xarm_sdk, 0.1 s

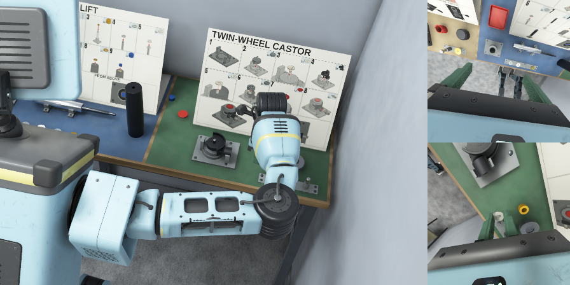R 465 -533 67, 0 -1 -100, 97 -26 0, 20. L 512 261 317, 0 0 -100, 0 -100 0, 110. Base. Camera -435 -490 1175, 64 6 -77, 19 -98 8
right.set_servo_cartesian([464.6, -533.4, 67.1, 179.9, 0.4, 74.9])
right.set_gripper_position(158)
left.set_servo_cartesian([512.3, 261.2, 316.9, 180.0, 0.0, 0.1])
left.set_gripper_position(850)
base.move(0.0, 0.0, 0.0)

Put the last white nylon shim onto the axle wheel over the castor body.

right.set_servo_cartesian([477.5, -482.7, 76.4, 180.0, 0.2, 74.9])
right.set_gripper_position(137)
left.set_servo_cartesian([512.4, 261.2, 316.8, 179.9, 0.0, 0.1])
